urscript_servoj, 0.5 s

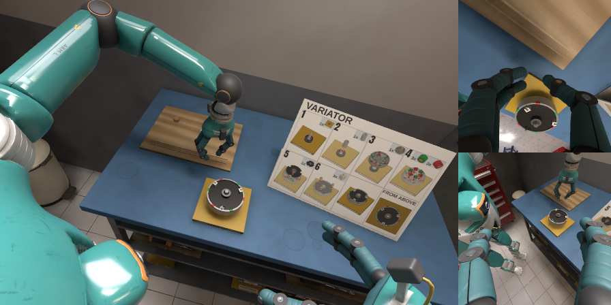R joints 63 52 -16 99 125 -90 50, 403 -97 330, -25 83 -50, 97 25 -5, 126, tips 0 -75 146, 12 74 147, -12 74 147. L joints 97 74 -95 100 -79 76 34, 459 307 103, -5 3 -100, 99 -15 -6, 24, tips 0 21 145, 12 -20 146, -12 -20 146. Torso joints 481. Base. Camera 209 -135 687, 38 54 -75, 89 -44 14
servoj([1.1048, 0.9044, -0.2821, 1.7239, 2.1783, -1.5708, 0.8743]) # right
rq_move(0) # right
set_thumb([0.000, -0.075, 0.146]) # right
set_index([0.012, 0.074, 0.147]) # right
set_middle([-0.012, 0.074, 0.147]) # right
servoj([1.6958, 1.2915, -1.6555, 1.7389, -1.3709, 1.3269, 0.5973]) # left
rq_move(207) # left
set_thumb([0.000, 0.021, 0.145]) # left
set_index([0.012, -0.020, 0.146]) # left
set_middle([-0.012, -0.020, 0.146]) # left
set_torso([0.481])
set_base([0.000, 0.000, 0.0000])

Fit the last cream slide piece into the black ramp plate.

servoj([1.1065, 0.9053, -0.2814, 1.7245, 2.1790, -1.5711, 0.8753]) # right
servoj([1.6051, 1.3639, -1.6667, 1.4597, -1.3362, 1.3141, 0.2285]) # left
